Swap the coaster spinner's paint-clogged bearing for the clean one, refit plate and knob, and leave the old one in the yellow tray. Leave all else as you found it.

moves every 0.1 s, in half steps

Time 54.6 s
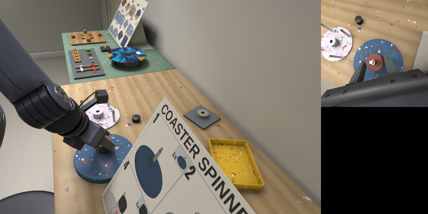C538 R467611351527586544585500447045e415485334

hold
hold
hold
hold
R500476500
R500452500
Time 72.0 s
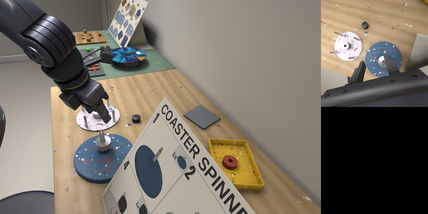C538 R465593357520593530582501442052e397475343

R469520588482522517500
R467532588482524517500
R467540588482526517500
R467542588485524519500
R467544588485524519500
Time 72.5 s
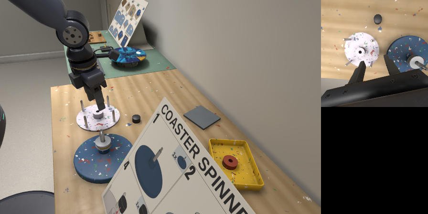C538 R455602383507599508566502425052e401477357

R472540577484522517500
R475532563488518512500
R484520539493512507500
R492508515
hold
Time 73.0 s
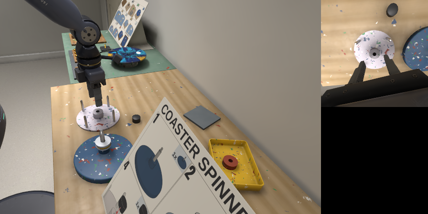C538 R451608395500600499557499418052e407483369

R500498498
hold
R500512500500502500496
R500536498
R502552498
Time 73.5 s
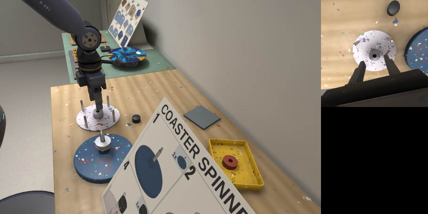C538 R451614395500600499556499417052e409485371

R502552498
R500546500502498500500
R498542500
R500530498
R500514498
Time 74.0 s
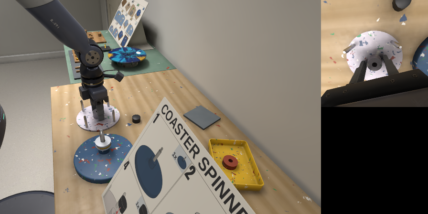C538 R451624395500600500557500418048e417491375

hold
hold
R498498498500500500476
hold
hold
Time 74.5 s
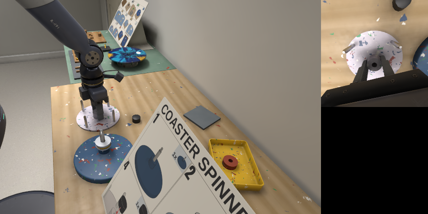C538 R451624395500600500557500418035e417491375

hold
hold
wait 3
R501472496
R504444487
R509426468
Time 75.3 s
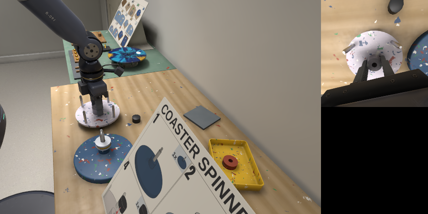C538 R452617393500600500557500418035e413488372

R514420449
R521420438
R522424434
R523428430
R525436425
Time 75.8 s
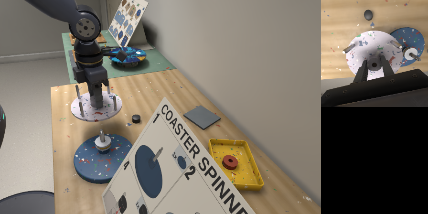C538 R457599378500600500557500418035e403478358

R528448419
R531460412
R530474408
R531490410
R522512436
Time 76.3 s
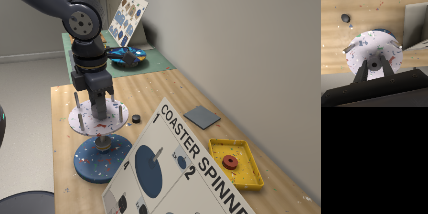C538 R466590354500600500557501418035e401477349

R512528462
R504522485
hold
hold
R500498500
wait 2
R498500498
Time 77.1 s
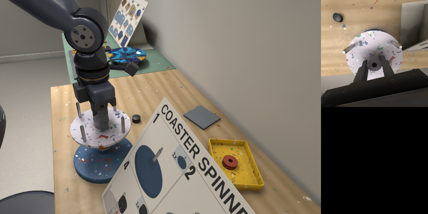C538 R467594351500600500557500418035e405478347

R498506498
R498508498
R500510498
R497510496
R498510498
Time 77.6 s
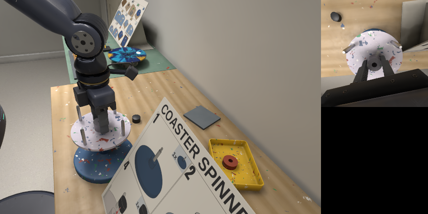C538 R467597350500600500557500418035e406479347

R498508498
R500508500
R500510500
R498510500
R498508498
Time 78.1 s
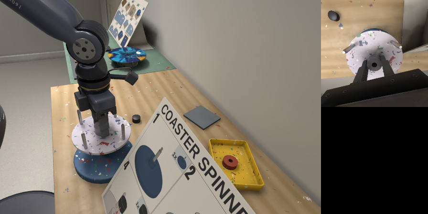C538 R467599350500600500557500418035e408480347

R498508498
R500510500
R500510500
R500508500
R500508500
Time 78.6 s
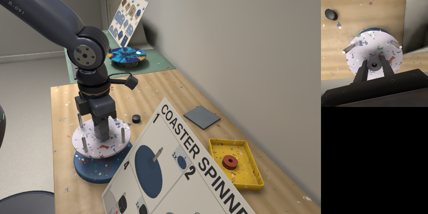C538 R467603350499600500557500418035e410481347

R500510500
R500510500
R500508500
R500508500
R500510500
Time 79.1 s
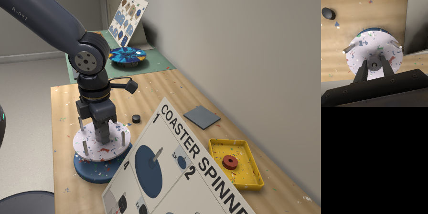C538 R467605350500600500557500418035e412482347

R500510500
R500510500
R500510500
R500498500
hold
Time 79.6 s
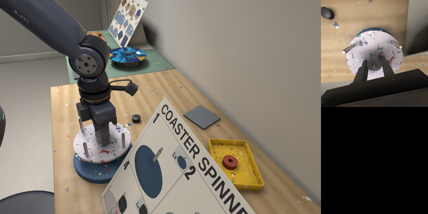C538 R467607350500600500557500418035e413483347

hold
hold
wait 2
R500500500500500500513
hold
hold
